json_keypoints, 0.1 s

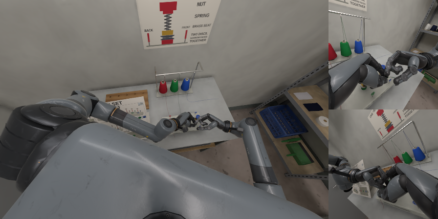R 374 -72 155, -63 72 -28, 73 68 7, 4, tips 17 32 123, 25 61 125, 6 44 75, -13 40 66. L 383 -51 133, 9 -71 -70, -99 -13 1, 0, tips 16 -42 123, 24 -51 125, 6 -44 69, -13 -41 61. Base. Head 22 62. Camera 110 24 742, 44 17 -88, 37 -93 0
{"right": {"points": [449.7, -158.2, 189.1, 364.6, -80.0, 154.3, 382.6, -63.5, 156.1], "thumb": [17.1, 31.6, 123.2], "index": [24.8, 61.4, 124.9], "middle": [5.6, 43.8, 74.8], "ring": [-13.1, 40.4, 66.4]}, "left": {"points": [372.4, 34.3, 216.9, 373.2, -52.2, 133.2, 393.1, -49.6, 133.1], "thumb": [16.0, -42.3, 123.0], "index": [23.8, -50.9, 124.8], "middle": [5.6, -43.8, 69.3], "ring": [-13.3, -41.3, 61.1]}, "base": [0.0, 0.0, 0.000], "head": [0.380, 1.083]}

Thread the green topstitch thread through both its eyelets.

{"right": {"points": [463.0, -174.4, 200.7, 377.6, -96.5, 166.3, 395.8, -79.7, 168.0], "thumb": [17.1, 31.3, 123.2], "index": [24.8, 61.5, 124.7], "middle": [5.6, 43.8, 74.9], "ring": [-13.3, 40.4, 66.5]}, "left": {"points": [372.3, 34.3, 217.0, 373.2, -52.3, 133.2, 393.0, -49.7, 133.1], "thumb": [16.9, -44.7, 122.4], "index": [23.1, -47.7, 123.5], "middle": [5.6, -43.8, 69.2], "ring": [-13.2, -41.3, 61.0]}}
